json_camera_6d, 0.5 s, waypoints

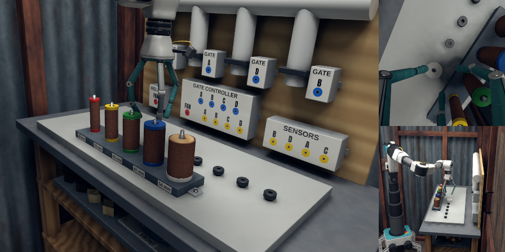R -89 -23 773, -8 94 32, -68 18 -71, 67, tips 0 -40 200, 34 20 199, -35 20 199. Base. Camera 1196, 7 -94 -32
{"arm": {"position": [-0.089, -0.023, 0.773], "rotation": [0.725, 0.273, -0.633, -0.685, 0.180, -0.706], "gripper": 0.067, "thumb": [0.000, -0.040, 0.200], "index": [0.034, 0.020, 0.199], "middle": [-0.035, 0.020, 0.199]}, "base": [0.000, 0.000, 0.000]}

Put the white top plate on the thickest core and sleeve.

{"arm": {"position": [-0.096, 0.015, 0.814], "rotation": [0.725, 0.276, -0.632, -0.685, 0.188, -0.704], "gripper": 0.068, "thumb": [0.000, -0.040, 0.200], "index": [0.035, 0.021, 0.199], "middle": [-0.035, 0.021, 0.199]}, "base": [0.000, 0.000, 0.000]}
